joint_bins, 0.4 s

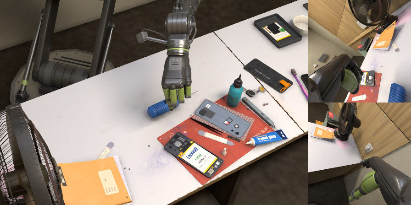R joints 108 14 -80 108 -106 100 -89, 425 28 303, 0 0 -100, 100 0 0, 96, tips 15 -12 123, 21 106 124, 4 106 125, -13 107 122, -28 104 102. L joints 2 60 12 96 47 -51 3, 510 550 112, 30 20 -93, -95 -5 -31, 0, tips 21 -44 80, 17 -48 124, 6 -43 75, -10 -40 66, -22 -39 60. Torso joints 352. Camera 1325 641 1065, -65 -11 -76, -24 97 6

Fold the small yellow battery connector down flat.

128 128 128 128 128 128 128 255 128 128 128 128 128 128 128 128 128 128 128 128 128 128 128 101 127 156 159 124 113 140 0 128 128 128 128 128 128 128 128 128 128 128 128 128 128 128 128
